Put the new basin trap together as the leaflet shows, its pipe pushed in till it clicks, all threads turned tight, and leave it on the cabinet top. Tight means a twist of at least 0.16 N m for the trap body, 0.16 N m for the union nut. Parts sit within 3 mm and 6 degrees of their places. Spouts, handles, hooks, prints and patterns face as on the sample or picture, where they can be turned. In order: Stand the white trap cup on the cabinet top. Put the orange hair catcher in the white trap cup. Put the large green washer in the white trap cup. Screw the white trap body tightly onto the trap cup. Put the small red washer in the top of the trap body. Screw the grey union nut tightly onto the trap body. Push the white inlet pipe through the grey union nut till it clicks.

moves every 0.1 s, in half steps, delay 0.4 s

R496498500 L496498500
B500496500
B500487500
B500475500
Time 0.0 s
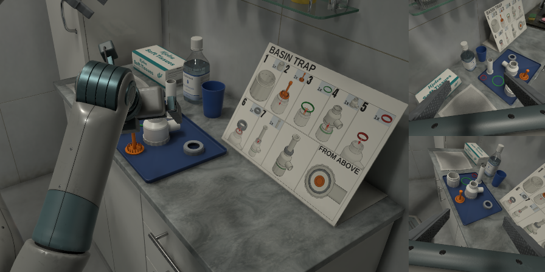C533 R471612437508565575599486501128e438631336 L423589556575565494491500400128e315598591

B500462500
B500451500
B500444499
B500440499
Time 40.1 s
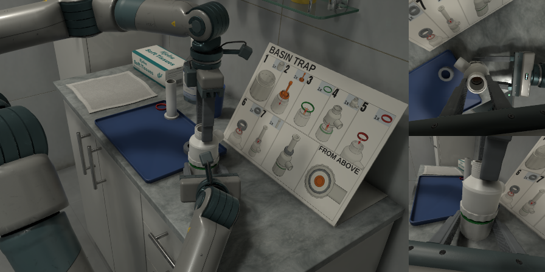C533 R501659461490533594599501511071e473671329 L501634458499600499513499401044e427575499

L498498500500636498500
L498498500500634498500
L498498498500634498500
L498498498500634498500
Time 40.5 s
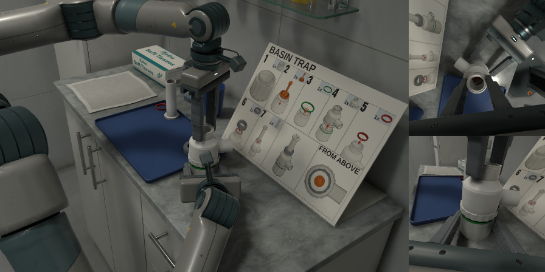C533 R501659461490533594599500510071e473672328 L501634458499600500437499423044e427576499

L498498498500636498500
L498498500500636498500
L498498500500636498500
L496498500500634500500
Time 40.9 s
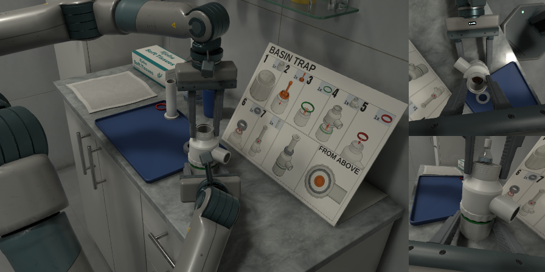C533 R501659461490533594599500510071e473672328 L501634458499600500400499493044e427576499

L498498500500634500500
L496498500500636500500
L496498500500636500500
L496498500500628500500
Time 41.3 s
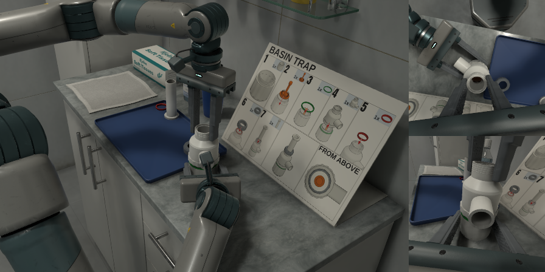C533 R501659461490533594599500510071e473672328 L501634458500600501426499568044e427577499

L496498498500590500500
L498498498500540500510
L498498498500470500500
L498498498500414500500e505506492
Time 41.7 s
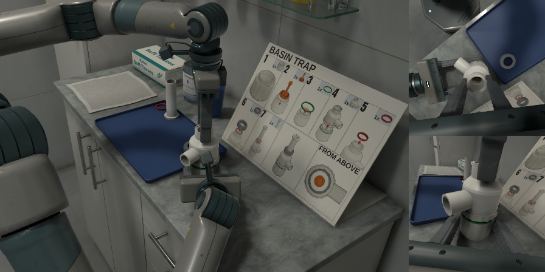C533 R501659461490533594599500510071e473672328 L501634458500600501498499600044e427577499

L496498500500380500500
L496498500500368500500
L496496500500364498500
L498496500500364498500
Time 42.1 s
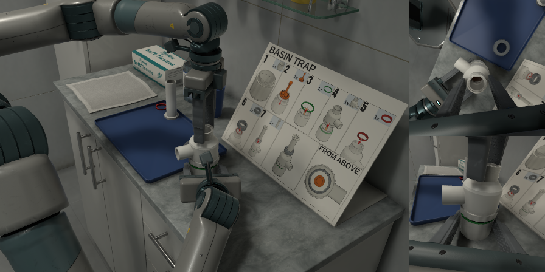C533 R501659461490533594599500511071e473672328 L501634458500600500531500595054e427577499

L498498498500364498500
L498498500498364500500
L498498500498364500500
L496498500500364500500
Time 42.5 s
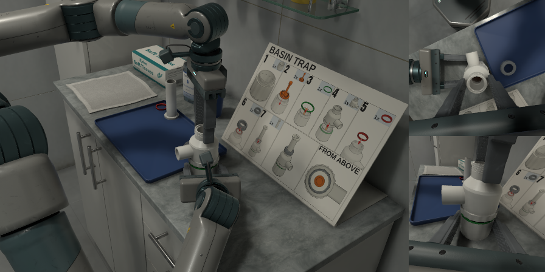C533 R501659461490533594599500511071e473671328 L501634458500600501458499591054e427577499

L496498500500366500500
L496498498500366500500e502506496
L498498500500366498500
L498498500500364500500
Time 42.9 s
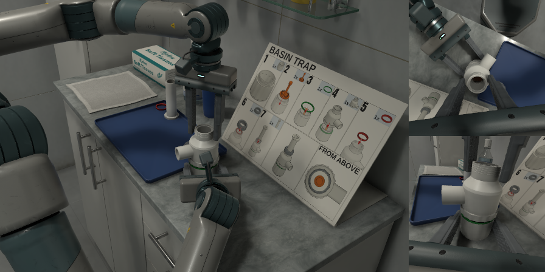C533 R501659461490533594599500511071e473671328 L501634458500600500405500531054e427576499

L498498500500364500500
L496498500500364500500
L496498500500364498500
L496498500500364498500
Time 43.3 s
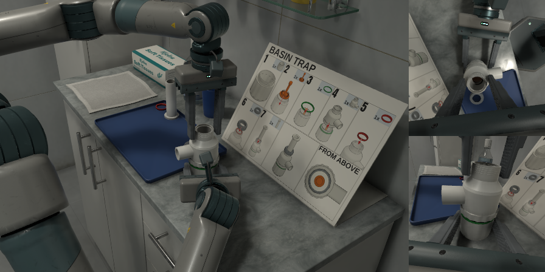C533 R501659461490533594599500511071e473672328 L501634458499600500412500453054e427576499

L496496500500366498500
L498496498500366500500
L498496500500364500500
L498498500500364500500e500506498
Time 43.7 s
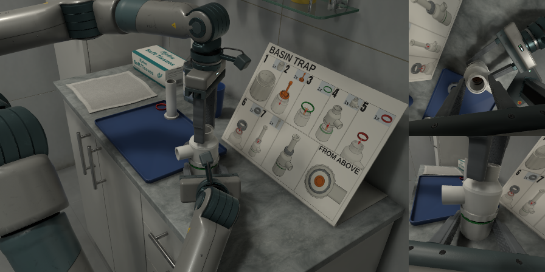C533 R501659461490533594599500511071e473672328 L501634458499600500474500403054e427576499

L496500500500364500500
L496500500500366500500
L496498500500364500500
L496496498500364500500
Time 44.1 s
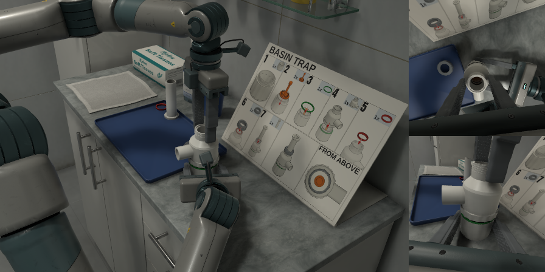C533 R501659461490533594599500511071e473672328 L501634458500600500552500415054e427574499

L496498498500364500500
L496498498500372500500
L496498500500410498500
hold
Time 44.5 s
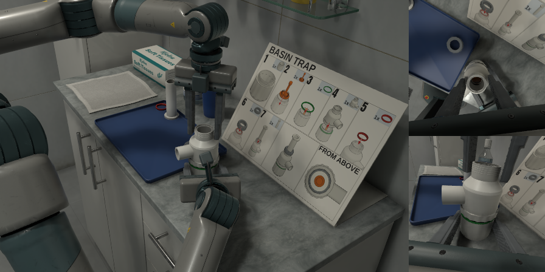C533 R501659461490533594599500511071e473672328 L501634458500600500598500479054e427575499

L498498500500486500500
hold
hold
hold
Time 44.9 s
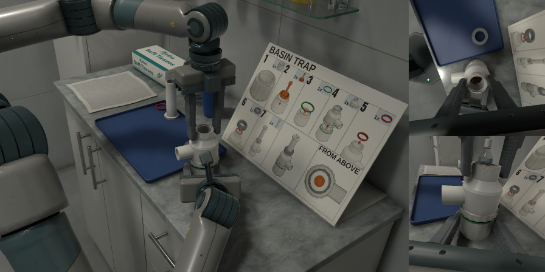C533 R501659461490533594599500511071e473672328 L501634458500600500586500551054e426573499

L496498500500544498460
L496498500500590498460
L496498500500624500460
L498498500500634500490
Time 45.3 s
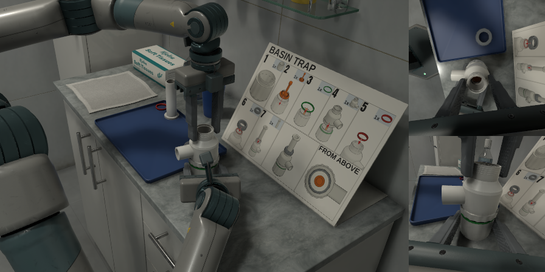C533 R501659461490533594599500511071e473672328 L501634458500600500583500556054e427573499

L498498500500634500490
L498498500500636500490
L498498500500636500500
L498498500500636500500
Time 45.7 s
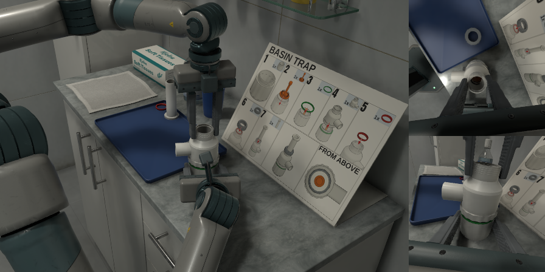C533 R501659461490533594599500511071e473671328 L501634458500600500598500518044e426574500

L498498500500634498500
L498498500500634498500
L498498500500634498500
L498498500500636500500
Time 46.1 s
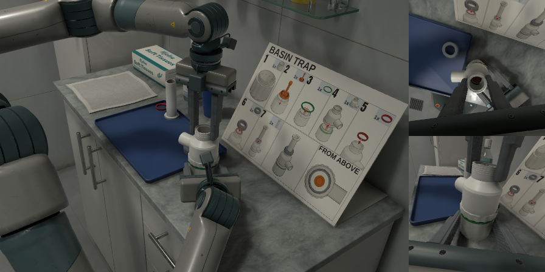C533 R501659461490533594599501511071e473671328 L501634458500600499581500441044e427575499

L498498500502636500500
L498498498502636498500
L498498500500636498500
L498498500500634498500
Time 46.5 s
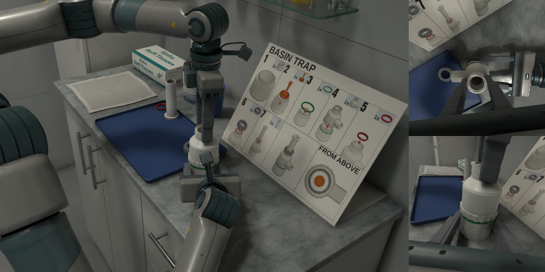C533 R501659461490533594599501511071e473671328 L501634458499600499513499401044e427575499

L498498500500634500500
L498498498500634498500
L498498498500636498500
L498498498500636498500e500512500
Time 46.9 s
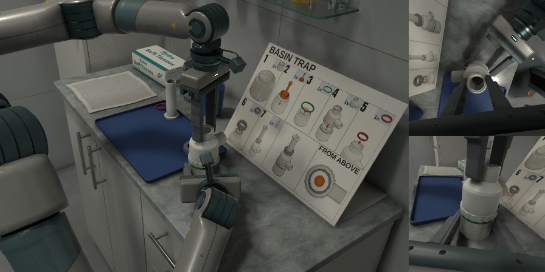C533 R501659461490532594599500510071e473672328 L501634458499600500437500423044e427576499

L498498498500636498500
L498498498500636498500
L496498498500636498500
L496498498500634498500
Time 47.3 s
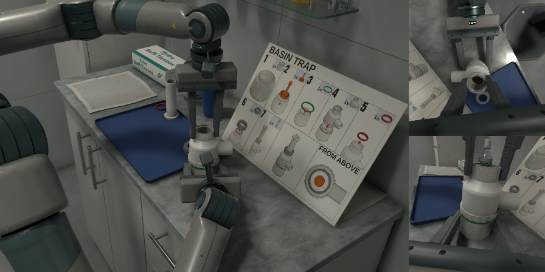C533 R501659461490533594599500511071e473672328 L501634458499600500400499492044e427576499

L496498500500634500500
R498498500500500500500 L498498500500634500500
L498498500500636500500
L498498500500628500500
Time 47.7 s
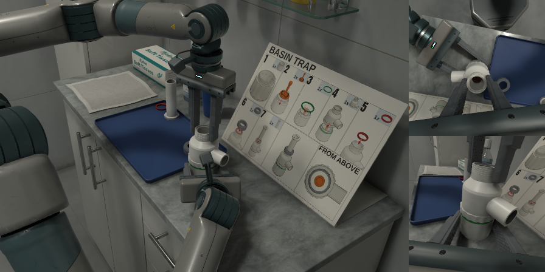C533 R501659461490533594599500511071e473672328 L501634458500600501426499568044e427577499

L496498500500590498500
L496498500500540498510
L496498500500470500500
L498498500500414500500
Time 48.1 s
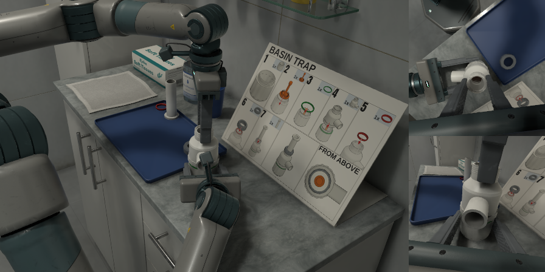C533 R501659461490533594599500511071e473671328 L501635458500600500498500600044e427577499

L498498498500380500500
L498498498500368500500e505506492
L496498498500366500500
L496498500500364500500
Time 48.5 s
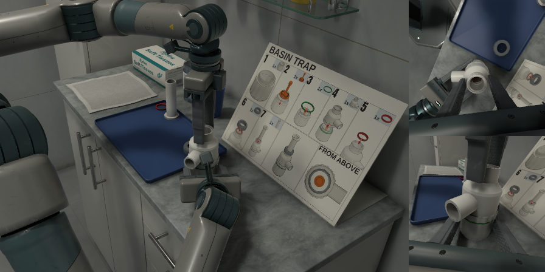C533 R501659461490533594599500511071e473671328 L501635458501600500531500595054e427578500

L498496500500364498500
L498496500500364498500
L498498500500364498500
L498498500500364500500
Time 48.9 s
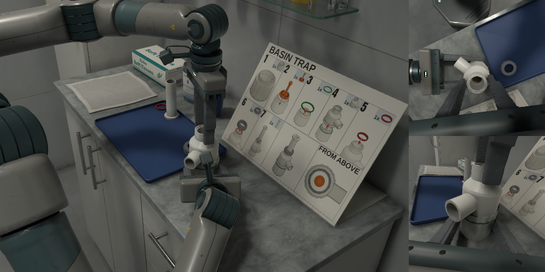C533 R501659461490533594599500511071e473671328 L501635458500600501458499591054e427578499

L498498500498364500500
L496498500498366500500
L496498500500366498500
L496498500500366500500
